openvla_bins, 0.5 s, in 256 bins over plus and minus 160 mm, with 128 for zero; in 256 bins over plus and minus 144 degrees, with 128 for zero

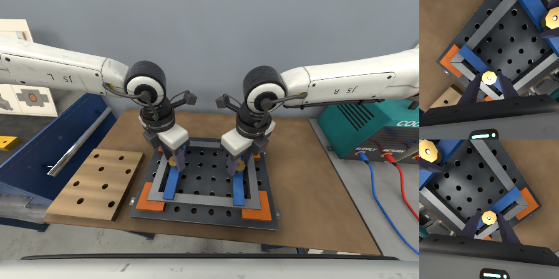R 89 82 435, 0 64 77, 80 -46 38, 50. L -110 69 445, 0 65 76, 76 50 -42, 50. Base. Head 0 50. Camera 1317, 0 -64 -77

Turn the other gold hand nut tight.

128 128 129 128 117 115 0 128 128 128 128 117 115 21 128 128 128 128 128
